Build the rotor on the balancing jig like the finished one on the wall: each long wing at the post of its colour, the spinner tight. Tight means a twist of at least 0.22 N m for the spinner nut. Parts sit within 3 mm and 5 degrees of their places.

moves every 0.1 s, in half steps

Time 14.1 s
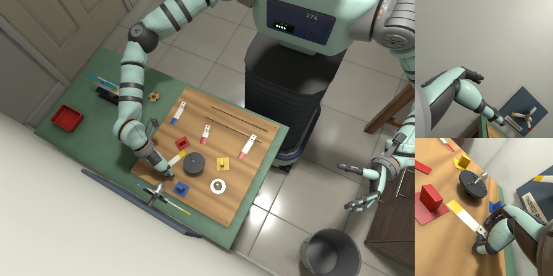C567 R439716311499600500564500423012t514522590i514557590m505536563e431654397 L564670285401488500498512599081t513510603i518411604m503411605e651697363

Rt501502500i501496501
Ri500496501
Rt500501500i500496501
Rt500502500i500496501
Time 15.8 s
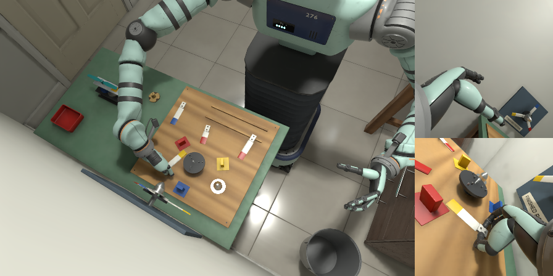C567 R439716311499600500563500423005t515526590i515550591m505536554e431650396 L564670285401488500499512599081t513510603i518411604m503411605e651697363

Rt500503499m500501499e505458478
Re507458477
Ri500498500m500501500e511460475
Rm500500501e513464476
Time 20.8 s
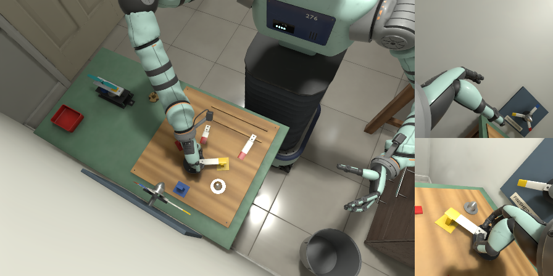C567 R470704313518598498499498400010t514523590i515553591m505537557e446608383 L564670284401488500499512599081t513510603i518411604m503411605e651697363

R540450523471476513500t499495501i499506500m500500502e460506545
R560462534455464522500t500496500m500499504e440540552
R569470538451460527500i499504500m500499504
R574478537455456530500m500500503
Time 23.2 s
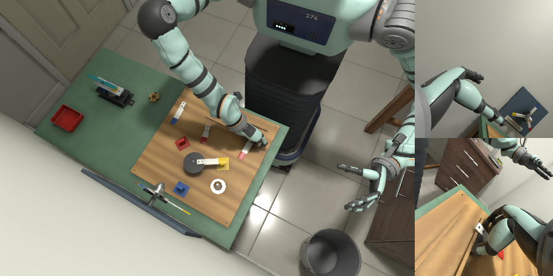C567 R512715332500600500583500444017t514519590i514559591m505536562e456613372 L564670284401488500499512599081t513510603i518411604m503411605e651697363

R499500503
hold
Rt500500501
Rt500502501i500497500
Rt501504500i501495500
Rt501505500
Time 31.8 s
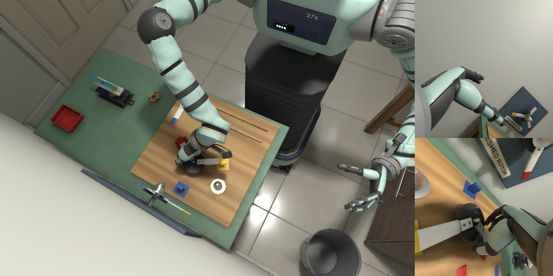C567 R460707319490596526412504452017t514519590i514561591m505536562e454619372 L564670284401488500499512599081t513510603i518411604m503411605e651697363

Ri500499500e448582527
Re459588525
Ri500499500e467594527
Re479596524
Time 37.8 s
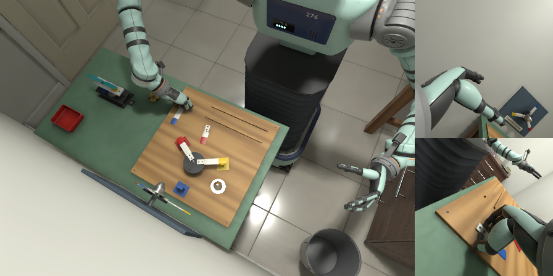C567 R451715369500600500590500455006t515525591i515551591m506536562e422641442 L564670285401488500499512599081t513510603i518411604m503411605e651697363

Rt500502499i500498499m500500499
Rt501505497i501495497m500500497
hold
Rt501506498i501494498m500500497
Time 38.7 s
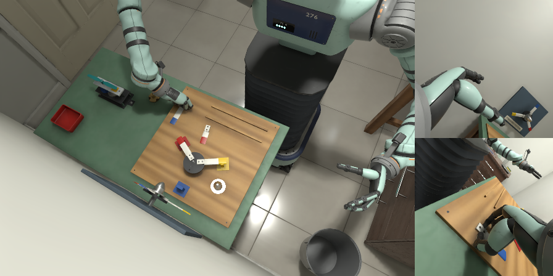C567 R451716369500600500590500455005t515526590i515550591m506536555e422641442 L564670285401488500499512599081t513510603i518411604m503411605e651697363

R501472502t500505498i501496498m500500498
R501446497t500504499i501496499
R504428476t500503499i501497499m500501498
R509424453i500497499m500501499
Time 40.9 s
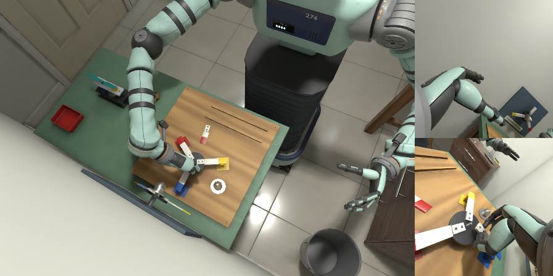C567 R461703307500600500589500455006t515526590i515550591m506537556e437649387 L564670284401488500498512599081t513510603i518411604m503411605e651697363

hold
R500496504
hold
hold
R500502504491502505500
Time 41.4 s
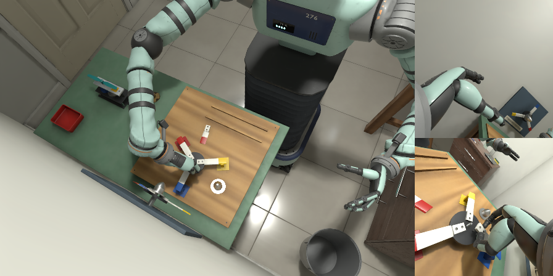C567 R461703307500600500589500454006t515526590i515550591m506537556e437649387 L564670284401488500498512599081t513510603i518411604m503411605e651697363

R500506504486502511500
R499504503485502514500
R499504503488502512500
R499508503492502507500
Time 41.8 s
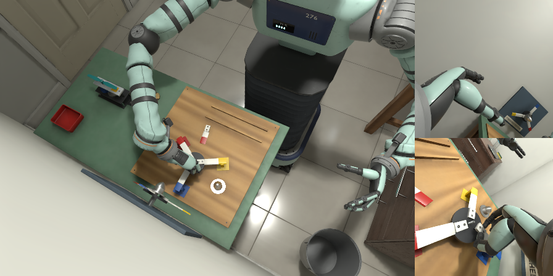C567 R461705307491599490588503453006t515526590i515550591m506537556e434649391 L564670285401488500499512599081t513510603i518411604m503411605e651697363

R501512502
R501512502
R501508502
R501504502
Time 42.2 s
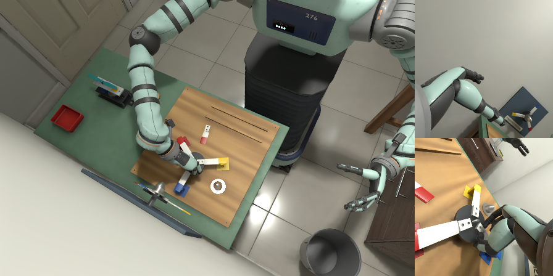C567 R461708307490599489588504452006t515526590i515550591m506537556e434651391 L564670284401488500499512599081t513510603i518411604m503411605e651697363

hold
hold
hold
Rt500501500i500499500
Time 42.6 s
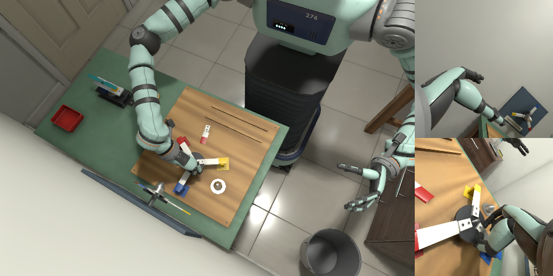C567 R461708307490599489588503452006t515525590i515550591m506537556e434651391 L564670285401488500499512599081t513510603i518411604m503411605e651697363

Rt500501500i500500501
R499498503t500499500i500501500
R501492502t500498500i500502500
R506472499502500499500t500497500i500503500
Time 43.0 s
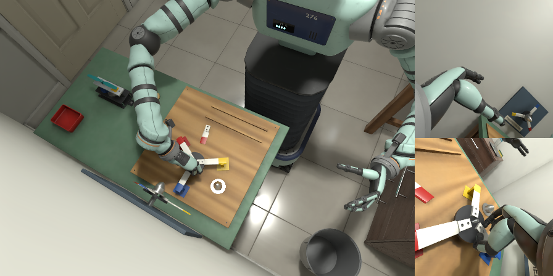C567 R461707307490599489588504452009t515524591i515552591m506537556e434651391 L564670284401488500499512599081t513510603i518411604m503411605e651697363

R519454493502504496500t500496501i500503500
R547458477505512492500t499495500i499507500m500500502e516474469
R570474460508518490500t499497499m500499504
R575486457510518489500t499499499m500500505
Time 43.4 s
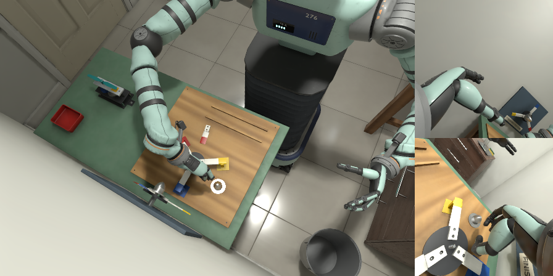C567 R472700300496600495583501444016t514519590i514558591m506537558e438646385 L564670285401488500498512599081t513510603i518411604m503411605e651697363

R570496460508518490500m500500504
R552506471505514492500
R532512483504508495500m500500502
R516508495
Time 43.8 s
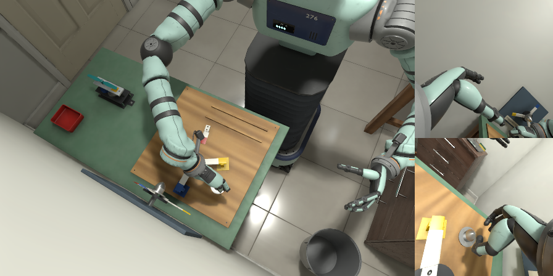C567 R483702294500600501578500437016t514519590i514559591m506537562e445647377 L564670284401488500498512599081t513510603i518411604m503411605e651697363

hold
R499498503
hold
Ri500501501
Rt500498503i500504505m499500503
Rt501490511i500513512m499504519
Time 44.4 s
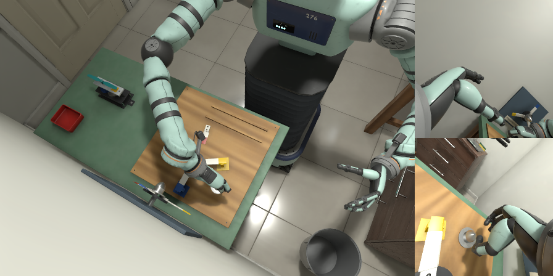C567 R483702294500600500578500437017t514519591i514561593m505537563e446648377 L564670284401488500498512599081t513510603i518411604m503411605e651697363

Rt501480514i501523513m499523537
Rt501475510i503524507m499543537
Rt499480503i505513501m500543523
Rt498489499i505506499m502532507
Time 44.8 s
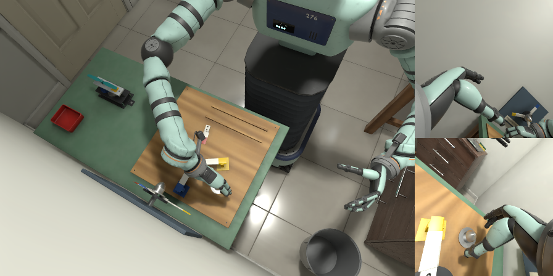C567 R483702294500600500578500437073t515494605i517587605m504573605e446648377 L564670284401488500498512599081t513510603i518411604m503411605e651697363

Rm502517500
Rt499498499
hold
Rm500501500
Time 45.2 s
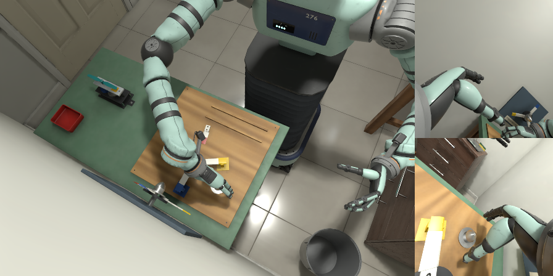C567 R483702294500600500578500437081t513490603i520589604m506589605e446648377 L564670284401488500498512599081t513510603i518411604m503411605e651697363

hold
Rt500505501i500496501m500498500
Rt500513501i500491501m500492500
Rt500517501i500486501m500488500
Rt500515501i500488500m500488500
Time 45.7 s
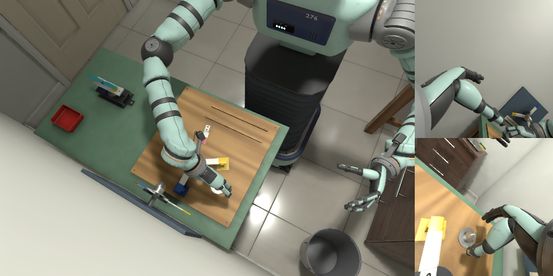C567 R483702294500600500578500437063t513503604i520577606m506580605e446648377 L564670284401488500499512599081t513510603i518411604m503411605e651697363

R500496504500502500500t500514500i500489500m500488500
Rt500506500i500489500m500488500
Rt500505500i500494500m500488500
Rt500504500i500496500m500495500
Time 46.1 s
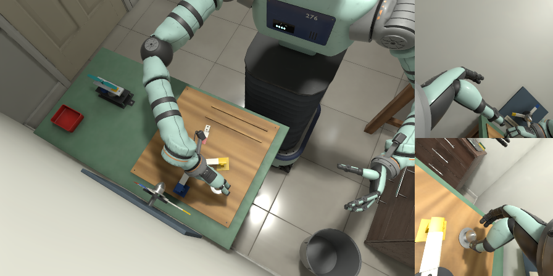C567 R483702294500600500577500437042t513512604i520566606m505566605e446647377 L564670284401488500498512599081t513510603i518411604m503411605e651697363

Rt499500500i500499500
Rt500503500i500497500m500499500
R498498504t500499500i500498500m500499500
R498506504t500502500
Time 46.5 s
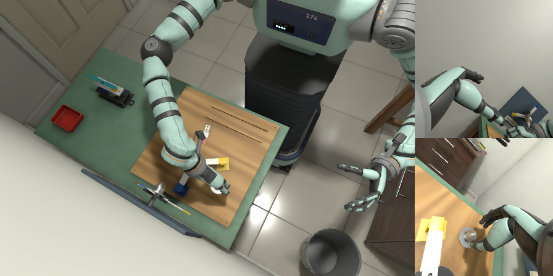C567 R483702294500600500577500437038t513514605i520564606m505565605e445647377 L564670284401488500498512599081t513510603i518411604m503411605e651697363

R499516503t500505499i500497499m500497499
R501526502t500501500i500499500m500499500
R502530503497500499500m500499500
R500526504
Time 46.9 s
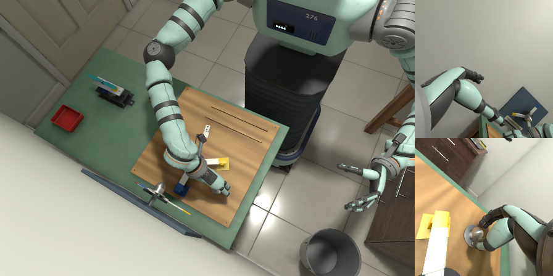C567 R483709294500600500577499436035t513516604i520563606m505564605e446651377 L564670284401488500498512599081t513510603i518411604m503411605e651697363

R499516503
R499506503
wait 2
Rt500502500i500498500m500499500
Rt500505500i500494500m500495500
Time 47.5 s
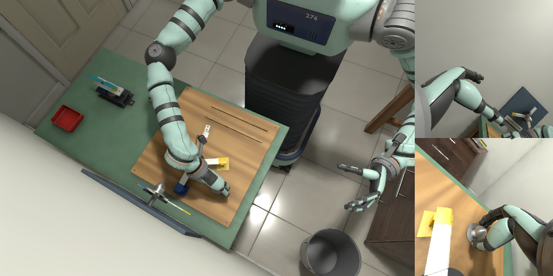C567 R483711294500600499577499436035t513516604i520563606m505563605e447653377 L564670284401488500499512599081t513510603i518411604m503411605e651697363

hold
Rt500505500i500494500m500495500
Rt500504500i500494500m500495500
Rt500499500i500496500
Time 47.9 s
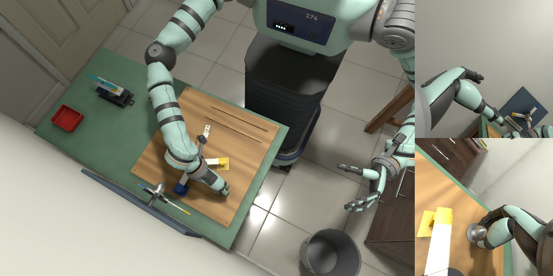C567 R483710294500600499577499436025t513520605i520557606m505557605e447653377 L564670284401488500498512599081t513510603i518411604m503411605e651697363

Rt500499500i500499499m500495500
R499498503m500495500
Rm500495500
Rt501508498i500496499m500499499
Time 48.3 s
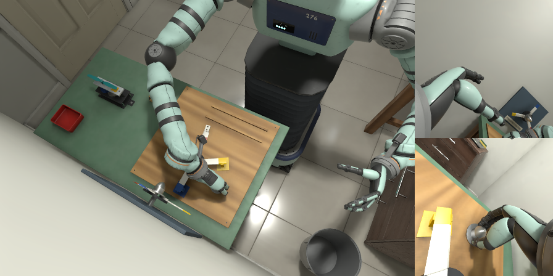C567 R483711294500600499577499436024t513518605i520556605m505553606e447653377 L564670284401488500498512599081t513510603i518411604m503411605e651697363

Rt501516497i499492499m500496498
Rt501515497i499493499
Rm500495498
Ri499493498
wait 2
R499472503e500480496
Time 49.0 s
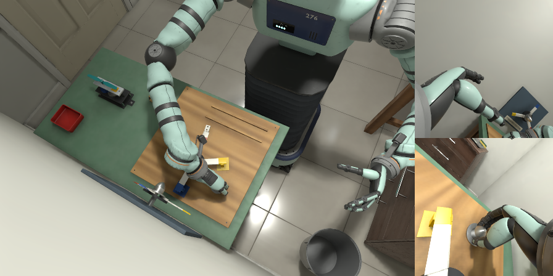C567 R483711294500600499577499436021t513520605i520554605m506554605e447653377 L564670284401488500498512599081t513510603i518411604m503411605e651697363

R497446507500496500500
R485438518500480500500
R474444530500460500500
R463458536500448500500t501515496i499492498m499494497
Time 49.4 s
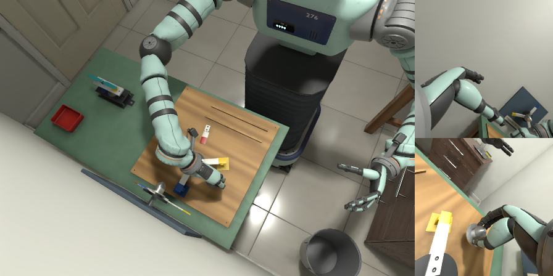C567 R480699298500600499586500449021t513520605i520554605m506554605e444647378 L564670285401488500499512599081t513510603i518411604m503411605e651697363

R461476540500440500500t501517495i499491497m499493497
R460486543500438500500t501519495i498490497m499492497
R460492543503438501500
R462496542503442501500e522518482
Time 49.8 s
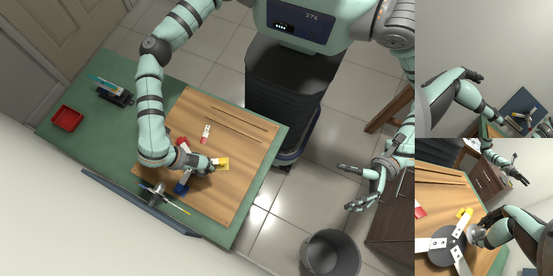C567 R471696306500600499600500493020t512521604i520554605m505554605e445648378 L564670284401488500498512599081t513510603i518411604m503411605e651697363

R466496537500448500500e521520485
R473500533500458500500e515510486
R479498524501468502500e516506488
R490498515503482501500
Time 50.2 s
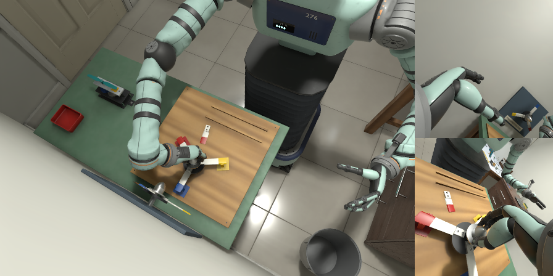C567 R464696312501600499597500525020t512521605i520554605m505554605e447651376 L564670284401488500498512599081t513510603i518411604m503411605e651697363

hold
Rt501512497i499492498m500495498
R499498503
hold
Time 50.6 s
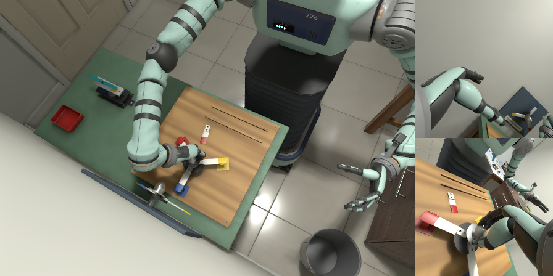C567 R464696313501600500596499527021t512521605i520554606m505554605e448651375 L564670284401488500499512599081t513510603i518411604m503411605e651697363

hold
R501504502505500501500
R501510502511500503500
R502510503
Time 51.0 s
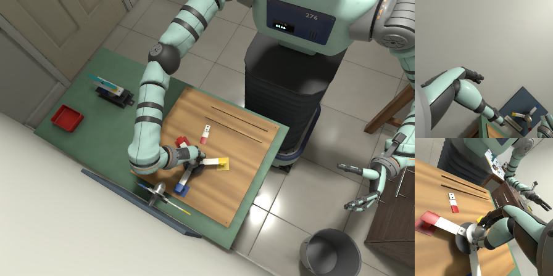C567 R464698313500600505596499527021t512521605i520554606m505554605e451651373 L564670284401488500498512599081t513510603i518411604m503411605e651697363

R502506503503500501500e515514493
R499506505
R499506505
R500504504
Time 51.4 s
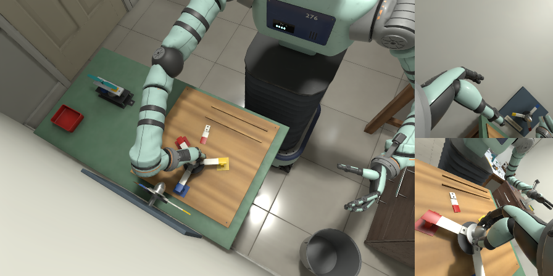C567 R464700313500600506596499527021t512521605i520554606m505554605e452653373 L564670284401488500498512599081t513510603i518411604m503411605e651697363

R502502503
R501500502
hold
Rt501514496i499492497
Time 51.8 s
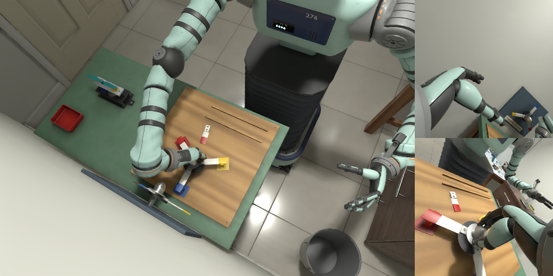C567 R464700313500600506596499527021t512520605i520554606m505554605e453653372 L564670285401488500499512599081t513510603i518411604m503411605e651697363

Rt501513497
R500498504498504501500
R500498504497524499500t501514496
R500498504496548500500t501513497
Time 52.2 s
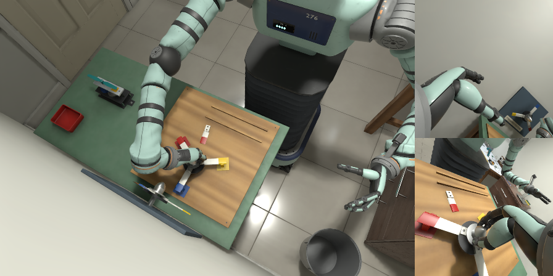C567 R464700313500600505599499514021t512520604i521553605m505553605e450654375 L564670284401488500499512599081t513510603i518411604m503411605e651697363

R499498503495576503500t502515496i498492498
R499498503494596501500
R499498503494602501500t503516496m500494498
R499498503496604500500t503518495i498490497m500493497
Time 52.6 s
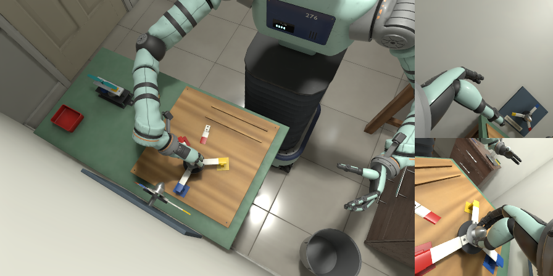C567 R464700313499600502584502446021t511521604i520554605m505554605e436660392 L564670285401488500499512599081t513510603i518411604m503411605e651697363

R499498503496604500500t504519494
R499498503497604499500
R499498503499604498500t504519495
R499498503499604498500
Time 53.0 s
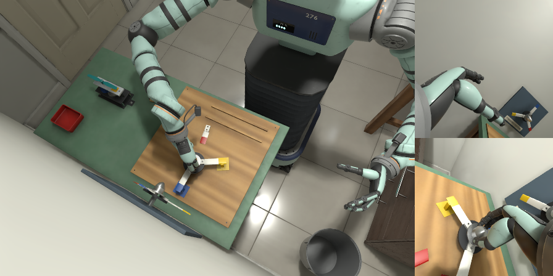C567 R464700313500600501520501402020t512521604i520554605m505554605e430657403 L564670284401488500499512599081t513510603i518411604m503411605e651697363

R499498503498604501500
R499498503498606501500
R499498503500606500500
R499498503501606502500t503517495i498488496m500492497
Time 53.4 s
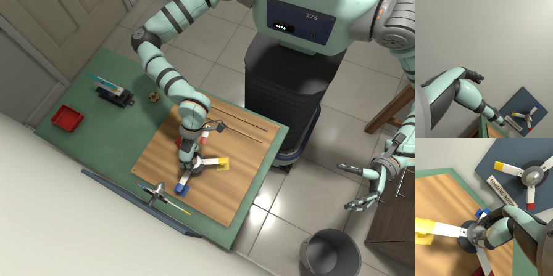C567 R464701313502600500443501418020t512522604i520554606m505554605e433657396 L564670284401488500498512599081t513510603i518411604m503411605e651697363

R499498503501604502500
R499498503501600502500
R499498503502576503500
R499496503502552503500
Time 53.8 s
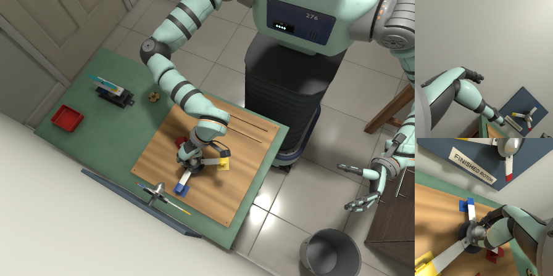C567 R463701313501600500405501469020t512521604i520554605m505554605e442655383 L564670284401488500498512599081t513510603i518411604m503411605e651697363

R499496503501540502500
R504498502501536502500e522442463
R508502502503536501500t502512497i499491497m500495498e536366448
R506502506503542498500t503513497i498490497m500493498e572320438
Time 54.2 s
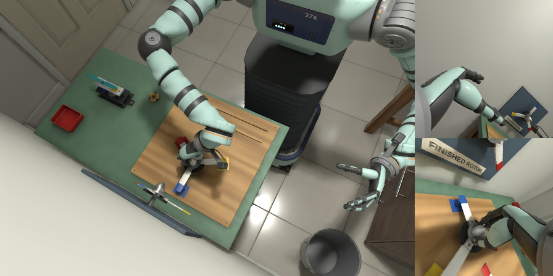C567 R464701313500600500400500497020t512523604i520555605m505556605e447639374 L563670285401489500498512599081t513510603i518411604m503411605e651697363

R499498505502554499500t503513497i498487496m500491497e606342443
R496496505500560500500t502515496i497485496m500490497e616402449
R497496502500560500500t500516496e607450461
R498496504500558500500t500517495i498487495m500493497e593482468
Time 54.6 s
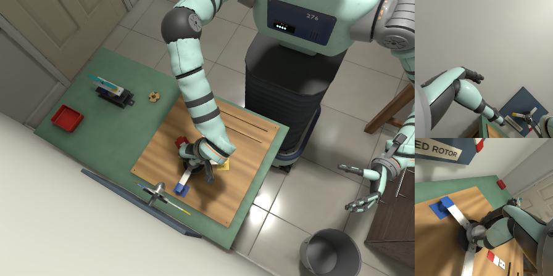C567 R463701313501600500409501541020t513521605i520554605m505553605e470614364 L564671284401488500498512599081t513510603i518411604m503411605e652697363

R499496503500550500500e573504474
R499496503500528500500
R501494502498508501500
R499496503t502516496i498490497m500495498
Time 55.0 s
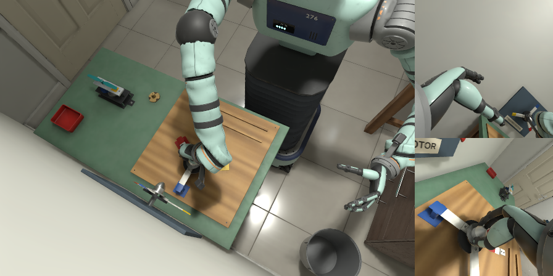C567 R463701313501600500418501557020t512521605i520553605m505554605e479614361 L564670284401488500499512599081t513510603i518411604m503411605e652697363

R499496503501500502500t502512497i498492498m500496499
hold
Ri498491497
Rt502509498i499493498m500496499
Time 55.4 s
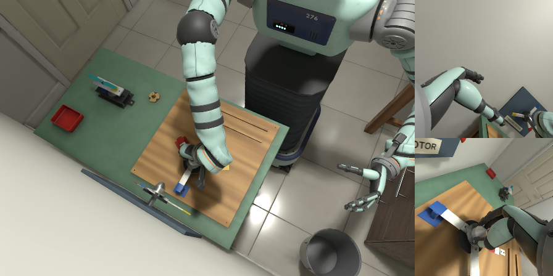C567 R463701313500600500418500557021t512521604i520554605m505554605e480614361 L564670284401488500498512599081t513510603i518411604m503411605e652697363

R500498504500502500500t501503499i500498499m500499499e508504498
R502498503500504500500t500499500i500501500m500501500e511506496
R501498502500506500500t500499500i500502500m500502500e508508498
R499498503499502498500t500498500i500502500m500502500e507506496
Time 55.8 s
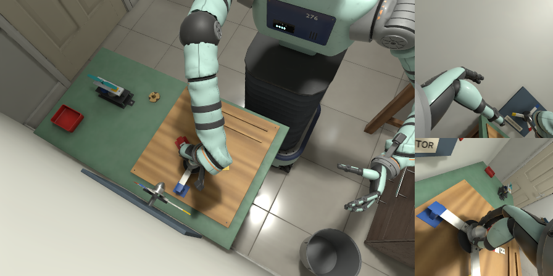C567 R464701313500600500419500559025t512519604i521556605m505556605e481614360 L564670284401488500499512599081t513510603i518411604m503411605e652697363

R499498503500478500500t500497500i500502500m500502500e487494506
R500498504500452500500m500502500e463484516
R499498503500424500500t500499500i500502500m500502500
R498496501497404499500t500501500m500502500e453462531
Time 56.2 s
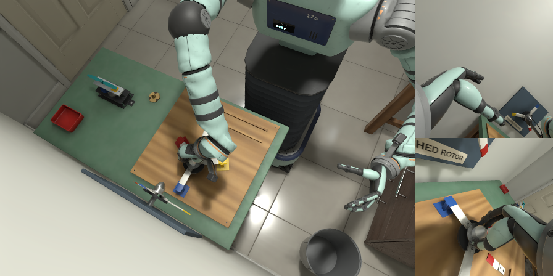C567 R463701313500600501402500518029t512517604i521558605m505558605e476610363 L564670284401488500499512599081t513510603i518411604m503411605e652697363

R499498503499398498500t501502500
R500498504499396498500e410492548
R499498503499394498500e385518558
R498498501499396498500
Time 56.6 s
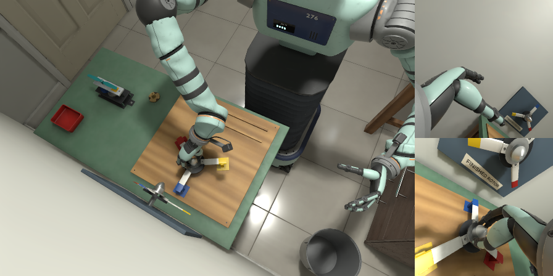C567 R464701313500600501419501442028t512519604i521559605m505559605e457607374 L564670284401488500499512599081t513510603i518411604m503411605e652697363

R498498501497396499500
R499498503497394499500
R499498503499396498500
R498498504501400497500e480492529
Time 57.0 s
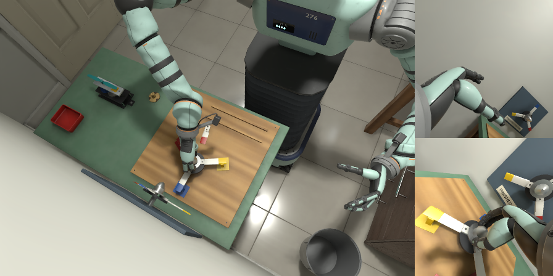C567 R464701313499600501485501401028t513519604i521559605m505559605e442610386 L564670285401488500499512599081t513510603i518411604m503411605e652697363

R498498504499422498500e516468500
R498498501498450497500i499501500
R498498501499462498500
R499496498497464499500e548476467
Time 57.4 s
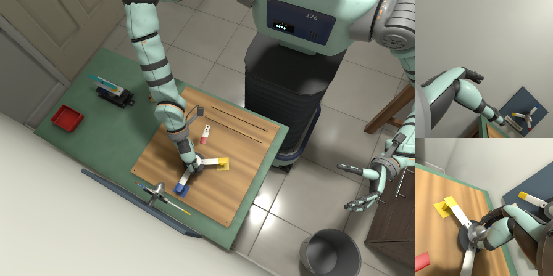C567 R464701313500600499526499403028t513519604i520560605m505559605e448603384 L564670284401488500498512599081t513510603i518411604m503411605e652697363

R498496501500464500500e521498480
R500498504500446500500
R500498504500420500500t500502500e495532484
R501498502500402500500e483556484
